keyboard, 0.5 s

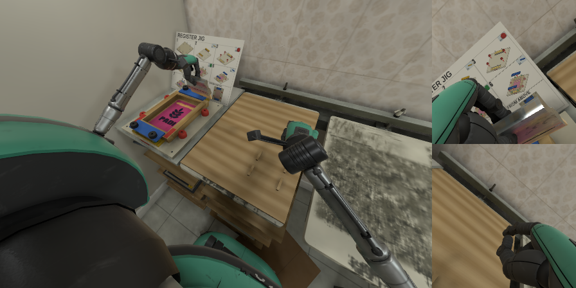R 216 381 306, 17 94 29, 46 -34 82, 0, tips 33 78 95, 29 110 122, 5 40 64, -10 38 58, -22 38 55. L -101 304 617, 17 95 27, -55 32 -77, 5, tips 15 -28 123, 23 -47 125, 6 -48 124, -10 -43 56, -22 -42 51. Base. Head 33 44. Camera 1278, -4 77 63, 100 5 0

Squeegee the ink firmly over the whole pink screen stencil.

L> a67 f39 w31 k5 q3 j4 x5 index 0 1 -1
